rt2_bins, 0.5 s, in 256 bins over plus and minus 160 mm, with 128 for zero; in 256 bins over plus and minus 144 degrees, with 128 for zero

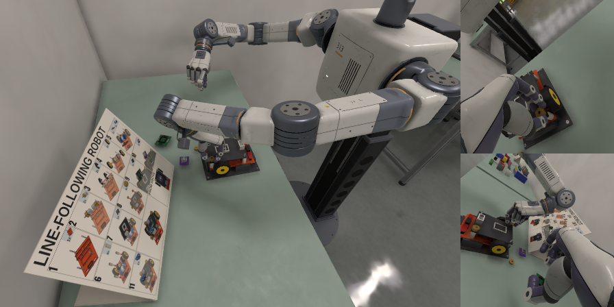R 538 -200 188, 12 31 -94, 35 87 34, 27, tips 17 18 106, 16 76 107, 6 44 74, -10 40 66, -22 39 59. L 555 50 88, 0 -1 -100, 100 0 0, 11, tips 15 -32 124, 24 -57 126, 6 -60 125, -10 -43 56, -22 -42 51. Base. Camera 646 549 657, -20 -65 -73, -97 25 4

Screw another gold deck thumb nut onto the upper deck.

0 128 128 128 128 128 128 183 128 128 128 128 128 128 128 128 128 128 128 128 128 128 128 128 128 128 128 128 128 184 128 138 129 128 118 128 128 120 129 128 130 133 128 130 131 128 128 128
